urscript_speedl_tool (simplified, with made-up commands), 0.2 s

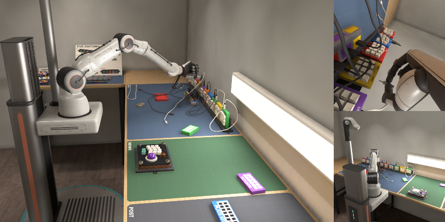R 253 510 2070, 95 29 14, -13 -5 99, 0, tips 25 54 155, 30 76 158, 9 65 88, -15 61 78, -32 60 71. Base. Camera 659, 0 35 94, 100 -1 0

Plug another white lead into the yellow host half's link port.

speedl(in_tool([0.028, -0.027, 0.007, -0.05, -0.45, 0.07]), a=5)
rq_move(255)
set_thumb([0.000, 0.000, 0.000])
set_index([0.000, 0.000, 0.000])
set_middle([0.000, 0.000, 0.000])
set_ring([0.000, 0.000, 0.000])
set_little([0.000, 0.000, 0.000])
set_base([0.000, 0.000, 0.00])
